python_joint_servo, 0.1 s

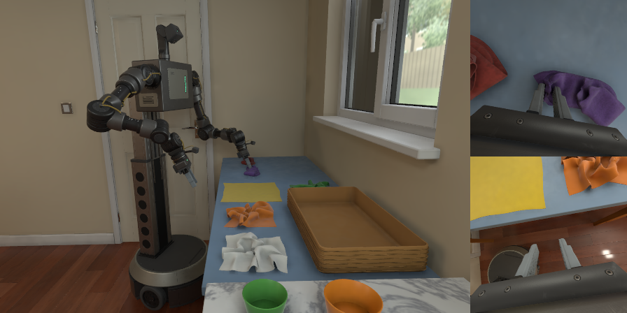R joints 7 66 -37 114 -43 -33 79, 407 -395 898, 40 16 -90, 39 -92 1, 42. L joints 5 15 -19 97 -25 -76 75, 483 233 817, 36 5 -93, 44 -89 13, 18. Torso joints 897. Base. Camera 1000 -1503 1299, -33 92 -22, 94 33 -2
right.servo_j([0.130, 1.145, -0.650, 1.990, -0.744, -0.572, 1.375])
right.gripper.move(0.042)
left.servo_j([0.085, 0.270, -0.336, 1.687, -0.442, -1.319, 1.303])
left.gripper.move(0.018)
torso.move(0.897)
base.move(0.000, 0.000, 0.000)

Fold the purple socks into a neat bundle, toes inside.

right.servo_j([0.132, 1.143, -0.650, 1.989, -0.748, -0.573, 1.376])
left.servo_j([0.090, 0.274, -0.345, 1.675, -0.434, -1.309, 1.304])
left.gripper.move(0.009)
base.move(0.000, 0.000, 0.001)
